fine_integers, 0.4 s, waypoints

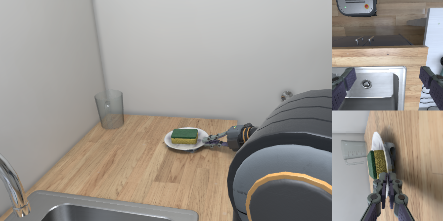R 531 -427 30, 88 -32 -36, -34 13 -93, 3. L 402 337 236, 0 0 -100, 0 100 0, 106. Camera 440 455 546, 24 -88 -40, -97 -24 -6
53061,-42739,3004,-12400,17755,-12119,298,40191,33696,23584,-2,-31400,-2,10600

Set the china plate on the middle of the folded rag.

52947,-42700,2367,-12524,17661,-12081,1792,40211,33691,23568,-3,-31409,1,10600
